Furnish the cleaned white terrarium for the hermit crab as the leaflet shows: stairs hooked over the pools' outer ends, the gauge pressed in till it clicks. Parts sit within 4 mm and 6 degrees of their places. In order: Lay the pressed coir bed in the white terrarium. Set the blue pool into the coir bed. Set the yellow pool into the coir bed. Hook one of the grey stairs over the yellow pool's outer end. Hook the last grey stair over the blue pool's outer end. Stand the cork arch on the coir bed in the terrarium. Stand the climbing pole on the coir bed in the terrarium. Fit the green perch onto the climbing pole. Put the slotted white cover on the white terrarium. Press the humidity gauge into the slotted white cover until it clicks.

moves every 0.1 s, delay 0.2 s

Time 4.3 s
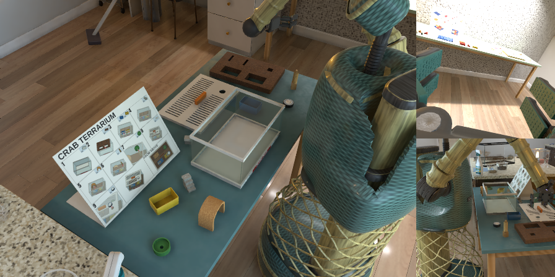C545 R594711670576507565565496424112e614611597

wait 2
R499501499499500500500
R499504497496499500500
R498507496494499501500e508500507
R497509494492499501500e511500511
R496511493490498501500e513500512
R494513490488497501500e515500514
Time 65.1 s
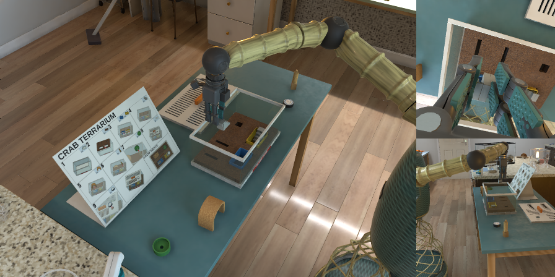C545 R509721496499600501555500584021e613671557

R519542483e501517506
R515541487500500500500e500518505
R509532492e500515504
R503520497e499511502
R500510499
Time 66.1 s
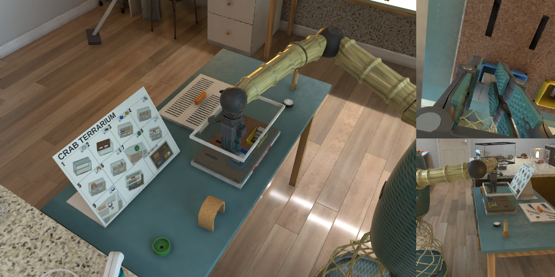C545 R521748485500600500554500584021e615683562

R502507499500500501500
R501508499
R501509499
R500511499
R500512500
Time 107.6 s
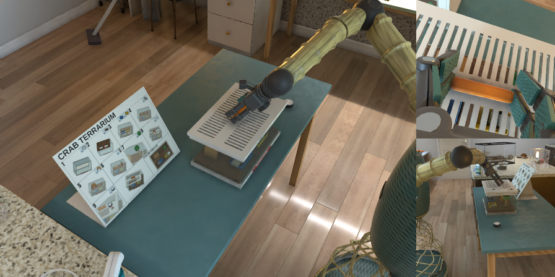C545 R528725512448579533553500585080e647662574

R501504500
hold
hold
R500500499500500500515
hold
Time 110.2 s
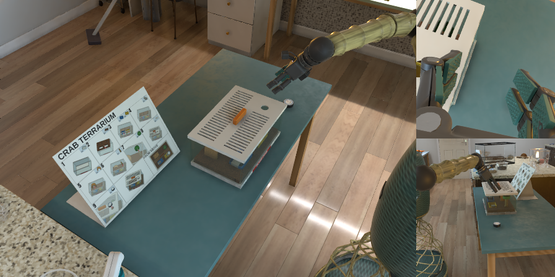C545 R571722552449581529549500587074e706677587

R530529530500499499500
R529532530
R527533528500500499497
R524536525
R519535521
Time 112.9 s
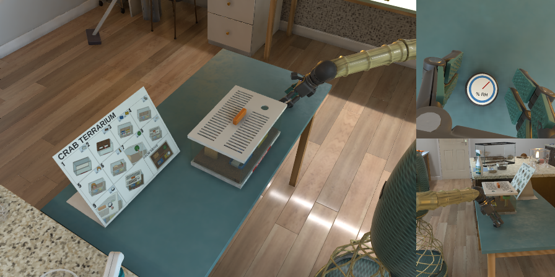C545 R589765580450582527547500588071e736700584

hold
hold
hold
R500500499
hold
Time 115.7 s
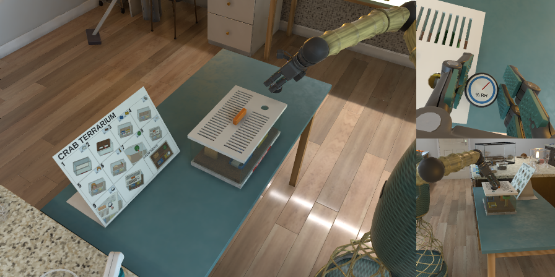C545 R563716542456582535562500579046e692669586

R486514479
R495515492e489507499
R500509499
hold
hold
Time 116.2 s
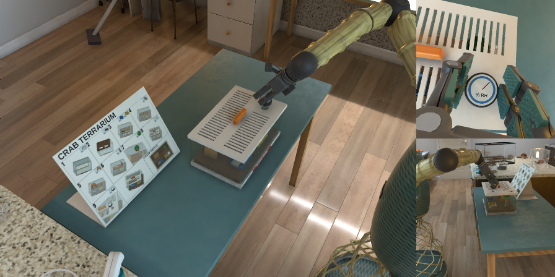C545 R554720528457583537565500576046e673663582

hold
hold
hold
R501500500
R501500501
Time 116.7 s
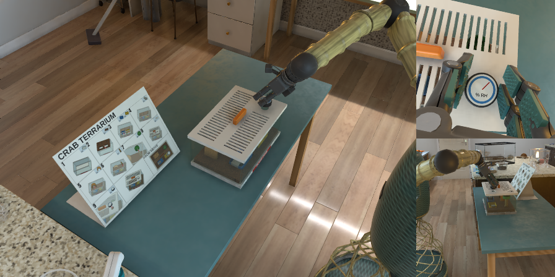C545 R554721528457583536564500577046e673664582

hold
hold
hold
R500504499
R499508500500500501500
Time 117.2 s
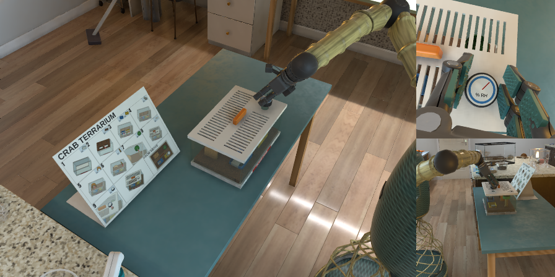C545 R554721529457583536564500577046e674664582

R499509500
R500509500
R500509499
R500508499
R500505499
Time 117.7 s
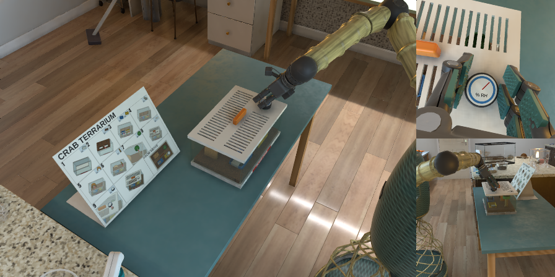C545 R554725529456582536564501577046e673666583

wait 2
R500504500
R500506500
R500508500
R499510500
R499511500
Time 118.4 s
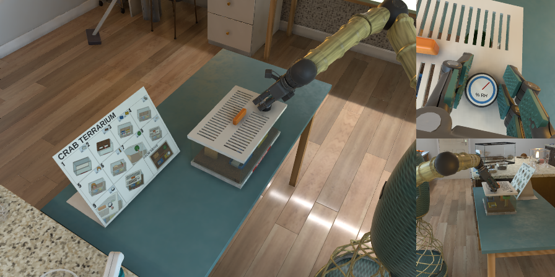C545 R554726529456582536564501576046e673666583

R499513500
hold
hold
R500510500
R500507500
R499504500
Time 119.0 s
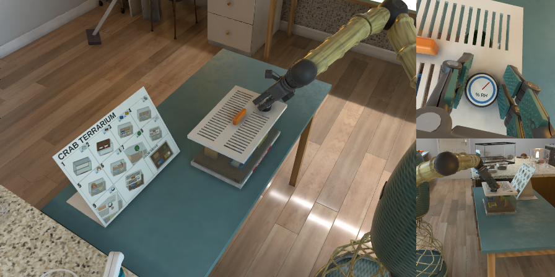C545 R554727529456582537564500576046e673666583

R499501500
hold
hold
R500501500500500500516
hold
hold
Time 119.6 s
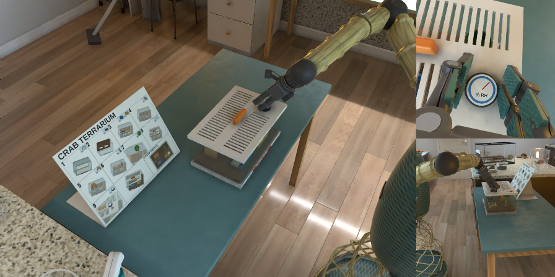C545 R554727529456582537564500577046e673666583

hold
hold
hold
R501494498
R503487497500500500507
R505477495
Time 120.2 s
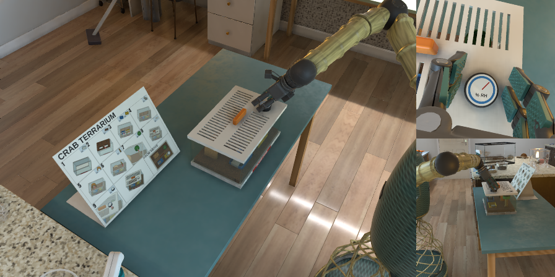C545 R554727529456582536564500577062e673666583

R507470493500500500520e507490498
R509463492e508488497
R510460492500500500516
R510459492
R509463492500500499506
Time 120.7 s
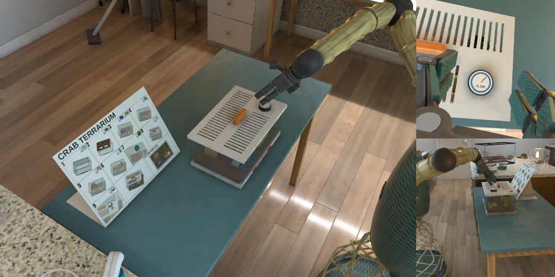C545 R557713526456582536564501577083e676661582

R506473494
R503484497
R501493499
hold
hold
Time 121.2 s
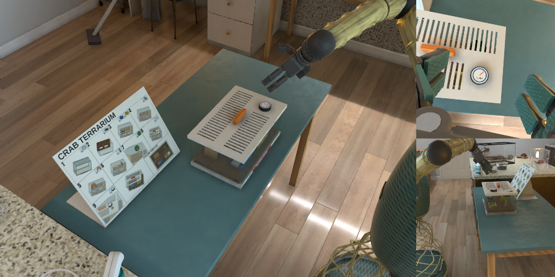C545 R561696523456582536564500577100e680653579

hold
hold
hold
R500499499
hold
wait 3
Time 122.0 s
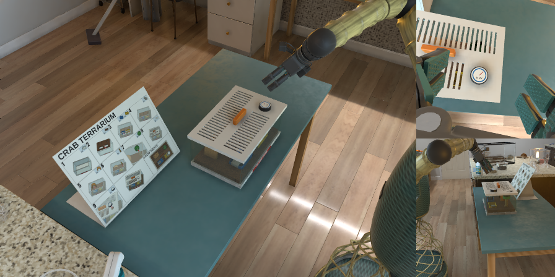C545 R561696523456582536564500577100e680653579

hold
hold
hold
hold
hold
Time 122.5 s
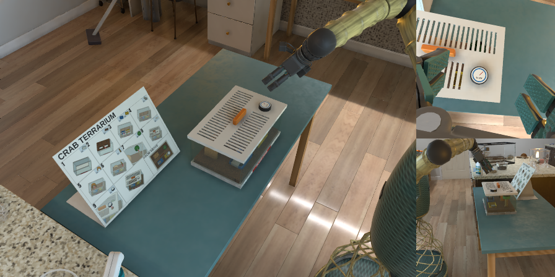C545 R561696523456582536564500577100e680653579

hold
hold
hold
hold
hold
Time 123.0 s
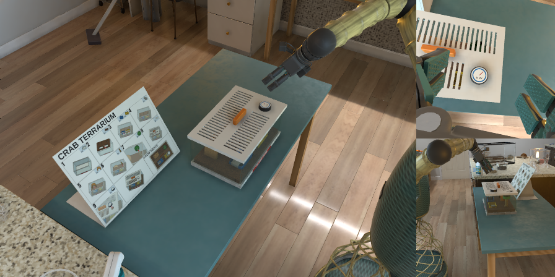C545 R561696523456582536564500577100e680653579

done
